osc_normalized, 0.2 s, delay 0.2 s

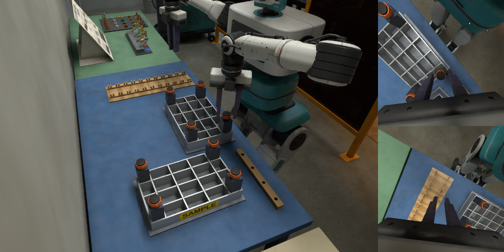R 288 -321 194, 1 1 -100, -20 98 1, 24. L 301 120 119, 0 0 -100, -77 63 0, 46. Base. Camera 777 705 687, -37 -67 -64, -87 48 0

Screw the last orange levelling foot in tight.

[0.000, 0.000, 0.000, 0.000, 0.000, 0.000, 0.63, 0.000, 0.000, 0.000, 0.000, 0.000, 0.000, 0.90, 0.000, 0.000, 0.000]
